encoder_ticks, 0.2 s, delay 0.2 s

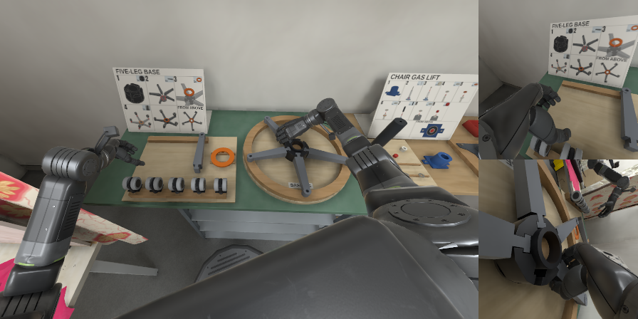R joints 39 44 -22 47 95 -84 -134, 512 -423 45, 45 12 -88, -22 98 2, 28, tips 14 26 124, 21 69 125, 4 69 125, -13 68 122, -28 66 110. L joints 27 32 -22 109 28 -76 60, 527 191 168, 16 -42 -89, -94 -34 -1, 60, tips 15 -9 124, 21 -85 126, 4 -84 125, -12 -85 122, -28 -87 109. Torso joints 347. Base. Head -20 54. Camera 66 -27 649, 55 -20 -81, -34 -94 0
2488,2553,1796,2583,3129,1097,526,28,14,26,124,21,69,125,4,69,125,-13,68,122,-28,66,110,2357,2411,1793,3294,2363,1183,2732,60,15,-9,124,21,-85,126,4,-84,125,-12,-85,122,-28,-87,109,347,0,0,2048,1820,2660

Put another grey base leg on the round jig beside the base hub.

2496,2548,1792,2569,3127,1089,513,15,14,25,124,21,70,125,4,70,125,-13,69,122,-28,67,110,2357,2411,1793,3294,2363,1183,2732,60,16,-10,124,21,-85,126,4,-84,126,-12,-85,122,-28,-87,109,347,0,0,2048,1820,2660
